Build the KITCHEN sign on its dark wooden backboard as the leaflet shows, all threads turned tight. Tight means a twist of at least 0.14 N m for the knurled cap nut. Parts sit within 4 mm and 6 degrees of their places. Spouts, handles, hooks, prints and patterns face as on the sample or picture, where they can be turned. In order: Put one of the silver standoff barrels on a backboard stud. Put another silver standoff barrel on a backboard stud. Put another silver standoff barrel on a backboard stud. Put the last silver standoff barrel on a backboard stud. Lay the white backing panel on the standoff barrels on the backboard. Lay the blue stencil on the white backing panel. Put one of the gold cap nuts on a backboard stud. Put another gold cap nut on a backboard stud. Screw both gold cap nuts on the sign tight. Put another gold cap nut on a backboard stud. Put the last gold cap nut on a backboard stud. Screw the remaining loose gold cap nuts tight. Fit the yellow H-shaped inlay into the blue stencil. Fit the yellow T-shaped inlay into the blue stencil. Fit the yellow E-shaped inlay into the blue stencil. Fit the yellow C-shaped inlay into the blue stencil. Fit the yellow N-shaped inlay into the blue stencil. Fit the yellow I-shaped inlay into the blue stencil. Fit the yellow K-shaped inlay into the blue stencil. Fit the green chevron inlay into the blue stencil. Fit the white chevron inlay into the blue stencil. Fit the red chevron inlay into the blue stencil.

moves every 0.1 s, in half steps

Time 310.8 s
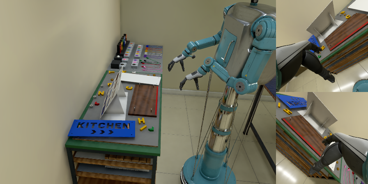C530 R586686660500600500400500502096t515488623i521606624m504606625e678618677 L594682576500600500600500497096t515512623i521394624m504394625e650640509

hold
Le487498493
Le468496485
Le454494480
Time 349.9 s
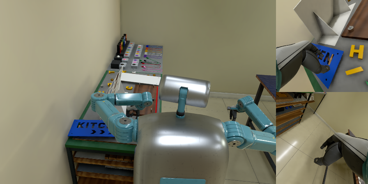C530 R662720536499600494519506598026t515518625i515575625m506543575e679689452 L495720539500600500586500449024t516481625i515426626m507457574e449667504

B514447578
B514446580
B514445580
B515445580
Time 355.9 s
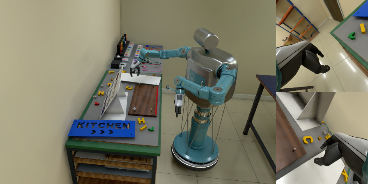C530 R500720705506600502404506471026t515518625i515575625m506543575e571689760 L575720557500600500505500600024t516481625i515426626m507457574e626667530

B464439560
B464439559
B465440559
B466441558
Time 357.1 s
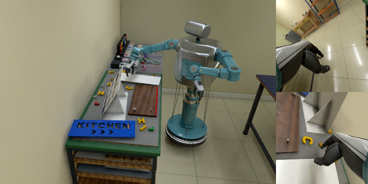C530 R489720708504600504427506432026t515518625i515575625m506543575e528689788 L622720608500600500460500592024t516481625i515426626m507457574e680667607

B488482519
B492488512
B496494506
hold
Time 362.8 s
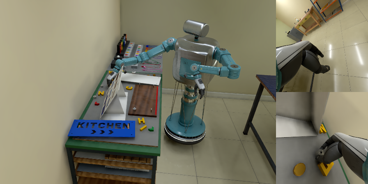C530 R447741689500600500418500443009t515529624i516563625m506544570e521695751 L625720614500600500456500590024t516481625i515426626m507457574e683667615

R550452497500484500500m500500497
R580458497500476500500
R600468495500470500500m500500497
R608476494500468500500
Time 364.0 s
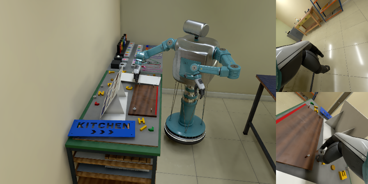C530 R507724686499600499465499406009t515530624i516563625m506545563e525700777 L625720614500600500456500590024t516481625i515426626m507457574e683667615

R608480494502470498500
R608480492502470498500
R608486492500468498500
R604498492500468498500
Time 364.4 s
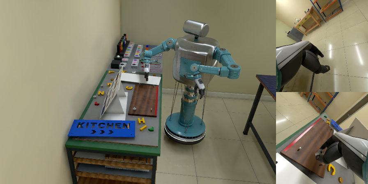C530 R530720685499600500486500401009t515530624i516563625m506545563e525701775 L625720614500600500456500590024t516481625i515426626m507457574e683667615

R586520496500472498500
R556542497500478498500
R528544499500484498500
R508524499500492500500
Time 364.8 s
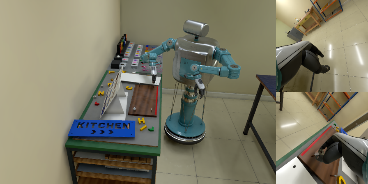C530 R543727684500600500503500400009t515530624i516563625m506545563e528705774 L625720614500600500456500590024t516481625i515426626m507457574e683667615

hold
hold
hold
R500504500
R500508500
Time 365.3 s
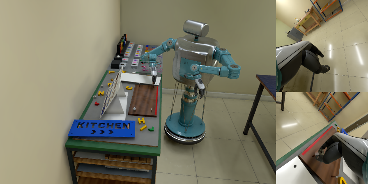C530 R543728684500600500504500400009t515530624i516563625m506545563e528705774 L625720614500600500456500590024t516481625i515426626m507457574e683667615

R500512502
R500512502
hold
hold
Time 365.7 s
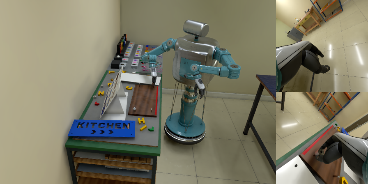C530 R543730685500600500504500400009t515530624i516563625m506545563e528706775 L625720614500600500456500590024t516481625i515426626m507457574e683667615

R500500500
hold
Rt503515496
R500504500
R500510500
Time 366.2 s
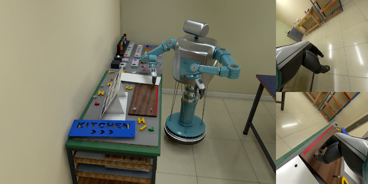C530 R543730684500600500504500400009t516530624i516563625m506545563e528706775 L625720614500600500456500590024t516481625i515426626m507457574e683667615

R500520500
R500532500
R500534500
R500526500
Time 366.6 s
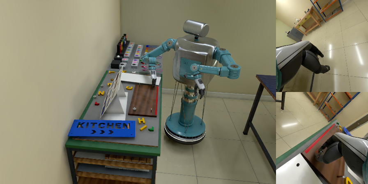C530 R543736684500600500504500400009t516530624i516563625m506545563e530708777 L625720614500600500456500590024t516481625i515426626m507457574e683667615

R500516500
R500508500
R500504500
hold
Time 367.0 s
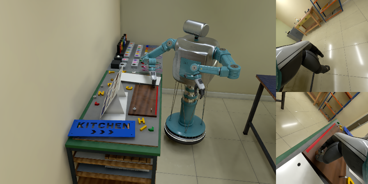C530 R543738684500600500504500400009t516530624i516563625m506545563e531708777 L625720614500600500456500590024t516481625i515426626m507457574e683667615

hold
R500500500500498500500t502512497i501489497
Rt500504499i500496499
Rt500499500i500501500
R500500500500502500500t500499500
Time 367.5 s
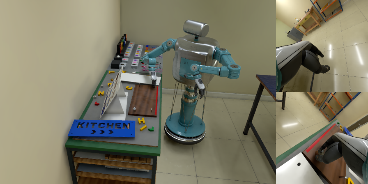C530 R543738684500600500505500400011t516529624i516564625m506545563e530708777 L625720614500600500456500590024t516481625i515426626m507457574e683667615

R500498500t500498500i501501500
R502490500t500498500i500502500
R500456500t500494500i500506500m500500502
R500428500t499493500i499508500m500499506
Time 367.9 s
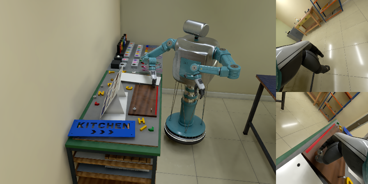C530 R543736684500600500504500400014t516527624i516566625m506545563e530707776 L625720614500600500456500590024t516481625i515426626m507457574e683667615

R500444500
Rm500500506
Rm500500506
hold
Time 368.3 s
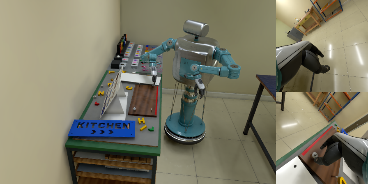C530 R543727684500600500504500400024t515520624i515574625m506544571e528705774 L625720614500600500456500590024t516481625i515426626m507457574e683667615

R500500500m500500503
R482496504500506500500t500498500i500501500
R452488506500514500500m500500501
R427480509500524500500
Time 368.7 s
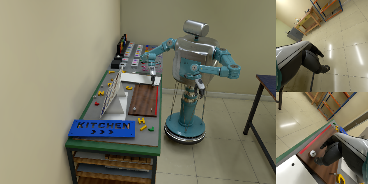C530 R539726685500600500499500400025t515519624i515575625m506544574e527704776 L625720614500600500456500590024t516481625i515426626m507457574e683667615

R411476512500528500500
R411476512500528500500
R423478509500524500500
R446484507500518500500
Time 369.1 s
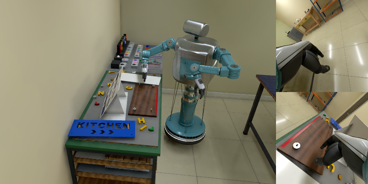C530 R521721687501600500480500402026t515518624i515575625m506544574e525699779 L625720614500600500456500590024t516481625i515426626m507457574e683667615

R474494504
hold
hold
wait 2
B501500499
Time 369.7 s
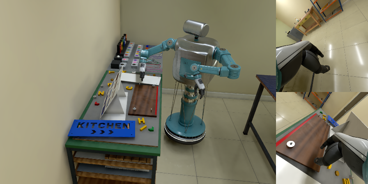C530 R518720688500600500476500403026t515518624i515575625m506544574e524698779 L625720614500600500456500590024t516481625i515426626m507457574e683667615

B509502496
B523505489
B538508481
B548510476
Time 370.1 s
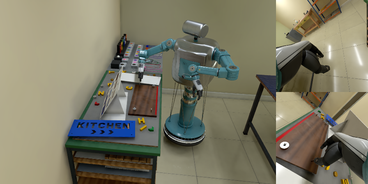C530 R513720684500600500473500404026t515518624i515575625m506544574e522698775 L617720606500600500459500591024t516481625i515426626m507457574e675667606

B552511475
B549510476
B540508480
B527505486
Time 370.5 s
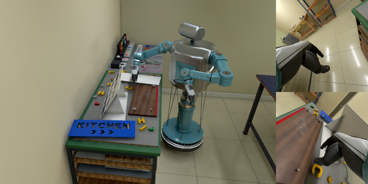C530 R499721674500600500466500406026t515518624i515575625m506544574e515698764 L598721589500600500466500594024t516481625i515426626m507457574e656667585

B511502494
hold
hold
hold
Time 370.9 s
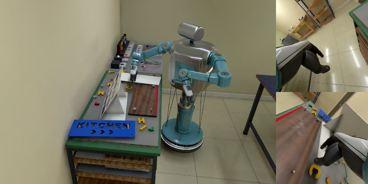C530 R498720673500600500466500406026t515518624i515575625m506544574e514698763 L596720588500600500467500594024t516481625i515426626m507457574e653667582

hold
hold
hold
R498468500500504500500
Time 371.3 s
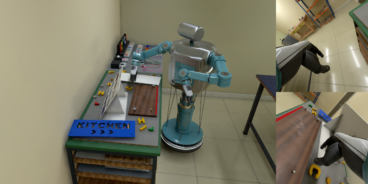C530 R498720673500600500466500406026t515518624i515575625m506544574e514698763 L596720588500600500467500594024t516481625i515426626m507457574e653667582

R492436503500506500500
R483414510500512500500
R474412523500516500500
R456428544500518500500
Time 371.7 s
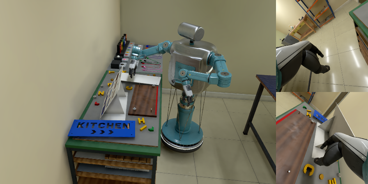C530 R495705675500600500458500409026t515518624i515575625m506544574e510692760 L596720587500600500467500594024t516481625i515426626m507457574e653667582

R442452564500518500500
R433476577500518500500
R429490579500518500500
R424502573500518500500
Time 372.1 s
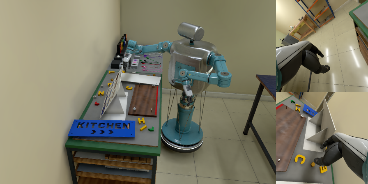C530 R481698690500600500447500415026t515518624i515575625m506544574e512684772 L595720587500600500467500594024t516481625i515426626m507457574e653667582

R420510564500518500500
R412520548502518502500
R404528531502518502500
R404538509500518502500
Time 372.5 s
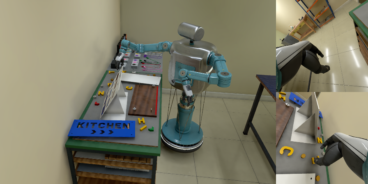C530 R463702701500600500436500423026t515518624i515575625m506544574e513682775 L596720587500600500467500594024t516481625i515426626m507457574e653667582

R405544493500518502500
R408548478500518502500
R411552468500518502500
R414556464500518502500
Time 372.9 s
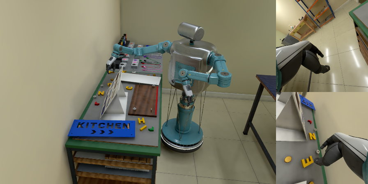C530 R443711698501600499427500432026t515518624i515575625m506544574e509688762 L595720587500600500467500594024t516481625i515426626m507457574e653667582

R418558463502518502500
R427564469500518502500
R435570476500518502500
R455570488500516502500
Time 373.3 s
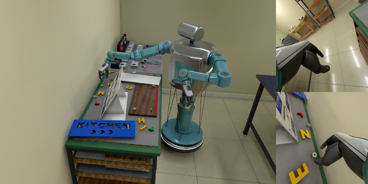C530 R428725692501600500419501442026t515518624i515575625m506544574e506690745 L595720587500600500467500594024t516481625i515426626m507457574e653667582

R473560494500512504500
R488536499
R496514498500502502500
R500502498
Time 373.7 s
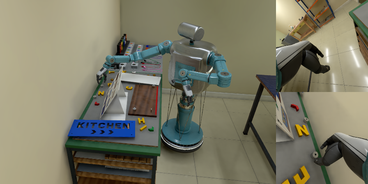C530 R424733692500600500415500447026t515518624i515575625m506544574e506691741 L595720587500600500467500594024t516481625i515426626m507457574e653667582

hold
hold
R500520500t500505500i500495500
R500540500
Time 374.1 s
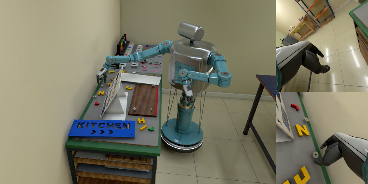C530 R424735692500600500415500447025t515519624i515574625m506544574e507692741 L596720587500600500467500594024t516481625i515426626m507457574e653667582

R500546498t500505500i500495500
R500536500t500504500i500495500
R500520500t500504500i500495500
Rt500504500i500495500
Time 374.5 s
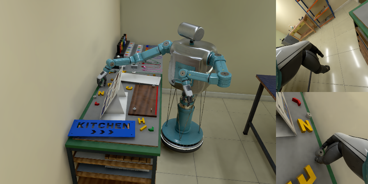C530 R424742692500600500415500447016t516525624i516567626m506544574e507694739 L595720587500600500467500594024t516481625i515426626m507457574e653667582

Rt500504500i500495500
R502500500502500500500t500504500i500495500
Rt500503499i500496499
R500500500t500509498i501491497m500500498
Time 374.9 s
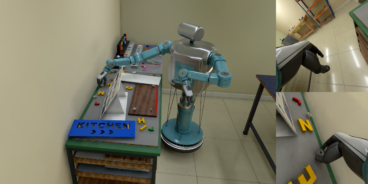C530 R424742692500600500415500447012t516527625i515564626m506544574e507694739 L595720587500600500467500594024t516481625i515426626m507457574e653667582

Rt501515496i502486495m500500497
Rt501515495i502486495m500500497
Rt500516495i502485495m500500497
Rm500500497
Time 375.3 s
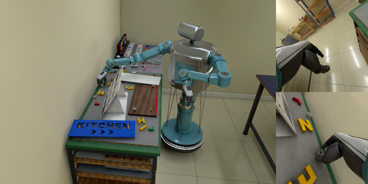C530 R424742692500600501415500447010t516529624i515563625m507544571e507694739 L595720587500600500467500594024t516481625i515426626m507457574e653667582

Rm500500497
R508488499500496500500t501515496m500500497
R520466498500490500500
R540456498500480500500m500500497
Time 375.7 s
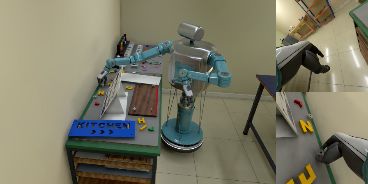C530 R426739691500600501417500444010t516529624i515563625m507544567e508694742 L595720587500600500467500594024t516481625i515426626m507457574e653667582

R562464498500470500500
R578478499500464498500m500500497
R584484496500462498500
R586486496500462498500
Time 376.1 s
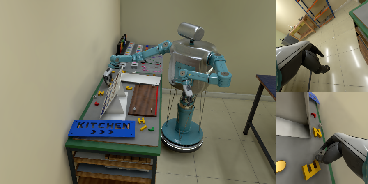C530 R441733691499600501433500426010t516529624i515563625m507544564e511696755 L595720587500600500467500594024t516481625i515426626m507457574e653667582

R586488496500460498500m500501498
R586488496500460498500
R586488496498460498500
R586488496500462498500
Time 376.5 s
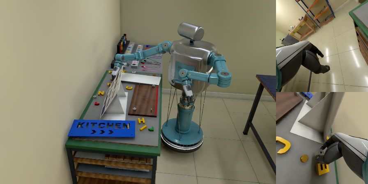C530 R457731690499600501453500412010t516529624i515563625m507545562e514696765 L595720587500600500467500594024t516481625i515426626m507457574e653667582

R584488496500462498500
R584488496500462498500
R586488496500460498500
R584486496500460498500
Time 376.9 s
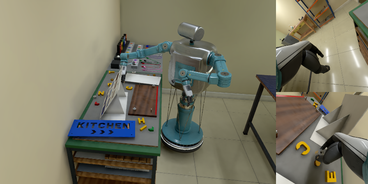C530 R477728689499600500482500402011t516529624i515563625m507545562e516694772 L595720587500600500467500594024t516481625i515426626m507457574e653667582

R584488496500462498500
R584488496500462498500
R586488496500462498500
R584488496500462500500
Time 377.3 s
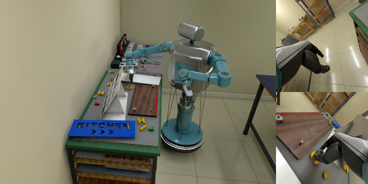C530 R495725688500600500510500400011t516529624i515563625m507545562e517692776 L595720587500600500467500594024t516481625i515426626m507457574e653667582

R582492496500462500500
R572500497500466498500
R554514497500472498500
R532518499500480498500
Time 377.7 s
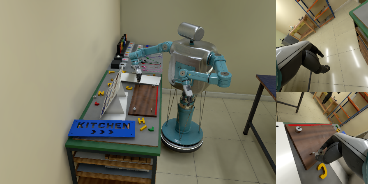C530 R508725688499600500532500405011t516529624i515563625m507545562e518693776 L595720587500600500467500594024t516481625i515426626m507457574e653667582

R514510499
R504502500
hold
hold
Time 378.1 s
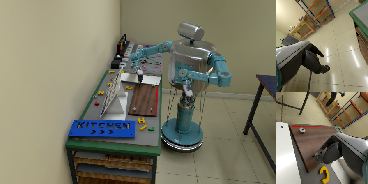C530 R511727688500600500538500407011t516529624i515563625m507545562e518693776 L595720587500600500467500594024t516481625i515426626m507457574e653667582

R498504500
R498510502
R500514502
R500512500t500516496
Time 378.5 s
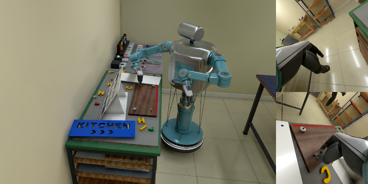C530 R511729688500600500537500407010t516529624i515563625m507545562e519694776 L595720587500600500467500594024t516481625i515426626m507457574e653667582

hold
R500502500
hold
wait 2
R500508500
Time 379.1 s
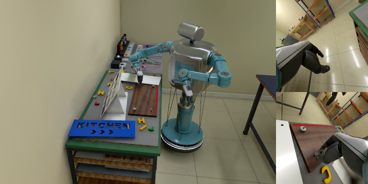C530 R511729688500600500537500407010t515529624i515563625m507545562e519694776 L595720587500600500467500594024t516481625i515426626m507457574e653667582

R500516500
R500528500
R500534500
R500528500
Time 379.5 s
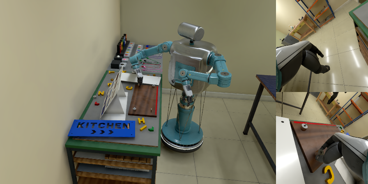C530 R511735688500600500537500407010t515529624i515563625m507545562e520696776 L595720587500600500467500594024t516481625i515426626m507457574e653667582

R500518500
R500512500
R500508500
hold
